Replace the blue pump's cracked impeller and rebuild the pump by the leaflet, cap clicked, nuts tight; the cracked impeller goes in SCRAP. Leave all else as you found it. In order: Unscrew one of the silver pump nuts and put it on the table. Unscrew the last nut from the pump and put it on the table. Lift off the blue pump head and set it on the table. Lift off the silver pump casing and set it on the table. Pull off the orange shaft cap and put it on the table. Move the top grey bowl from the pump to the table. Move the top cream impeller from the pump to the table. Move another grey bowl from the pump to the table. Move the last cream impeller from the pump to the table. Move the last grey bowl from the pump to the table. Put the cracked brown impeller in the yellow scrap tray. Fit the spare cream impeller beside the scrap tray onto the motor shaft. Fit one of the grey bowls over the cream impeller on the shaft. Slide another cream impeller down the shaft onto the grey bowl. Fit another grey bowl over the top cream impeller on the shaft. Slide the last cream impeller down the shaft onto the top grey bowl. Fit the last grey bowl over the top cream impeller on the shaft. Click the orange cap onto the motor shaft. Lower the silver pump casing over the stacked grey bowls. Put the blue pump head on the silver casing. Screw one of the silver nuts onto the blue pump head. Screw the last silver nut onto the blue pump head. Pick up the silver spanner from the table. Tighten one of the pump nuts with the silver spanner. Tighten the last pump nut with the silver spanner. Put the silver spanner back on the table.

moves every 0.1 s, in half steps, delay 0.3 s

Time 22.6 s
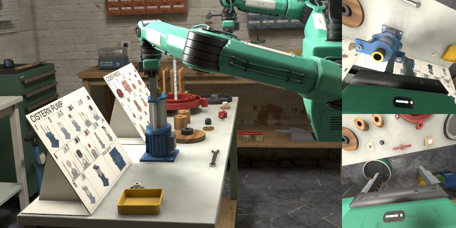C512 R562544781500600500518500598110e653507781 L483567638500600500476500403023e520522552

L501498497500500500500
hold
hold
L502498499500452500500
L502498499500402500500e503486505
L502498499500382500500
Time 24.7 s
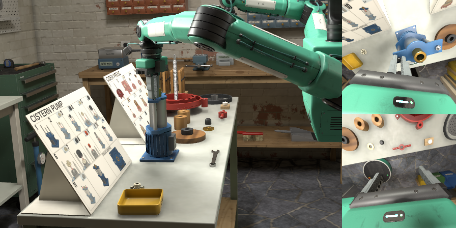C512 R562544781500600500518500598110e653507781 L482567638500600500543501590012e526506555

L506498501502382499500e515472517
L506498501500382500500
L506498501500380500500
L506498501502380499500
L507498503502382499500
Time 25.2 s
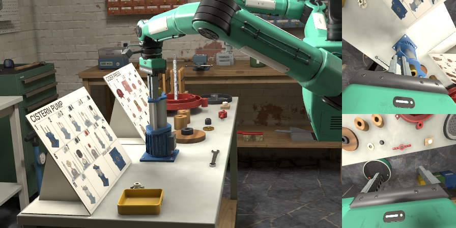C512 R562544781500600500518500598110e653507781 L482567638499600499440500580012e530497558

L507498503500390500511e521470529
L507498503502428499500
L504498502502472499500
hold
L499500494500508500500
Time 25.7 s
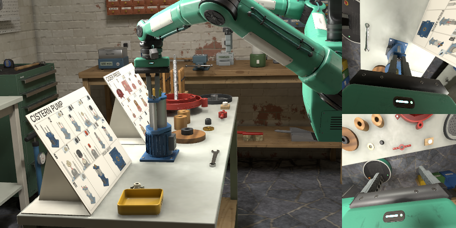C512 R562544781500600500518500598110e653507781 L483567638499600499401499489023e535490564

L501498494500550500500
L503498498500592500500
L503498498500614500500
L501500497500620500500
L500498496501620502500e480532487
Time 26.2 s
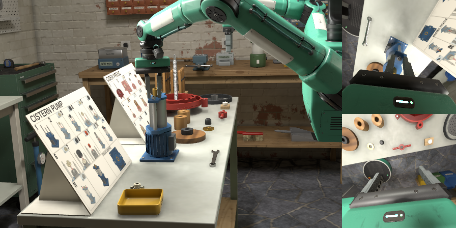C512 R562544781500600500518500598110e653507781 L483567638500600500400500507023e533493561

L502498496501620502500
L502498496500618500500
L502498496500620500500
L501500497500618500500e485528495
L501500497500620500500
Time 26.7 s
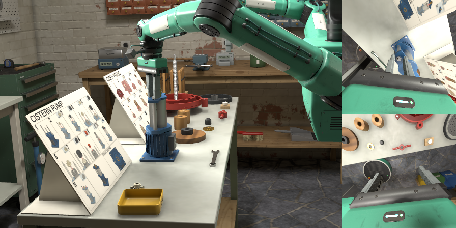C512 R562544781500600500518500598110e653507781 L483567638500600500460500592023e528501557

L502498499500620500500
L502498496500620500500
L502498496500620500500
L502498496500618500500e490524499
L501500497500618500500
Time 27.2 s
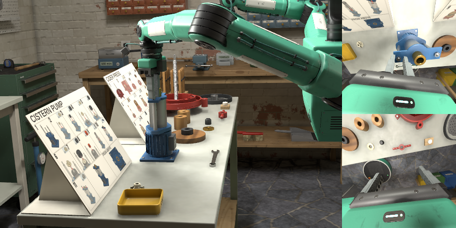C512 R562544781500600500518500598110e653507781 L483567638500600499563501578023e525509554

L502498499500620500500
L501498497500620500500e491522501
L502498496500618500500
L502500496500620500500
L503500498500620500500
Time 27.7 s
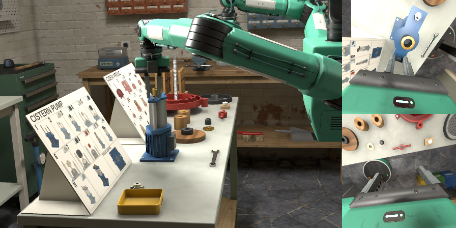C512 R562544781500600500518500598110e653507781 L483567638500600499598500480023e522515553

L502498499500618500500e493518504
L501498497499620498500
L502498496500620500500
L503500498500612500477
L502500496500572500500
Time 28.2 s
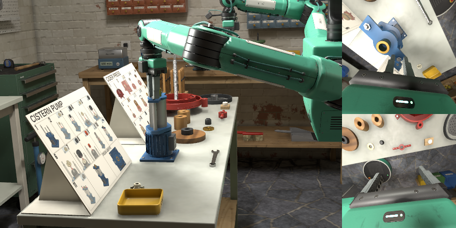C512 R562544781500600500518500598110e653507781 L483567638499600500528500404023e521520553

hold
L501498497500504500500
hold
hold
L501498497500492500500
